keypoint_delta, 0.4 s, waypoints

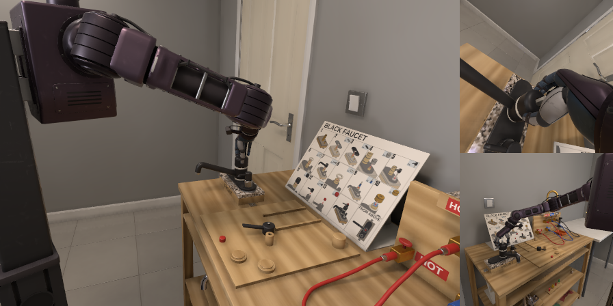R 49 343 973, 0 100 -1, -18 1 98, 43, tips 12 13 105, 17 68 105, 3 69 105, -10 63 102, -23 64 92. Base. Camera 474, 1 31 95, 100 -3 0

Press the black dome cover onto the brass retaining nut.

R499514499497499513503499484t501533490i499482497m501487497r501497500l500500500 B500500500
